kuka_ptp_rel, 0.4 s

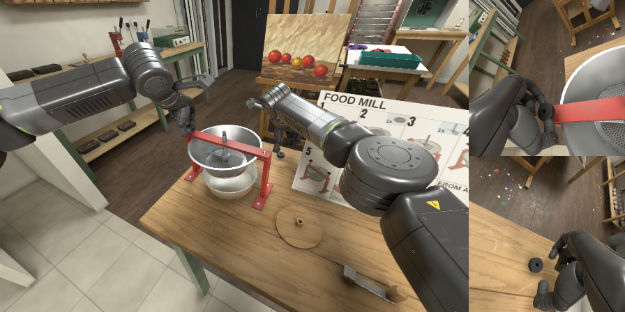R joints 102 -6 -97 28 70 -85 66, 699 -71 862, -21 -1 -98, 81 -56 -17, 23, tips 16 20 107, 17 73 108, 7 43 74, -10 40 66, -22 39 60. L joints 118 46 -92 97 73 -79 58, 591 219 990, 0 0 -100, -99 -10 0, 11, tips 17 -28 107, 18 -64 107, 6 -45 63, -10 -43 56, -22 -42 50. Torso joints 187. Base. Camera 164 15 1278, 75 13 -65, 15 -99 -2

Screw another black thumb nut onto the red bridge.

R: PTP_REL {A1 -0.12, A2 5.00, A3 -1.18, A4 11.07, A5 -2.81, A6 2.09, A7 8.06}
R: GRIP(23.1)
L: PTP_REL {A1 0.03, A2 -0.04, A3 0.00, A4 0.05, A5 -0.02, A6 -0.06, A7 0.08}
L: GRIP(0.0)
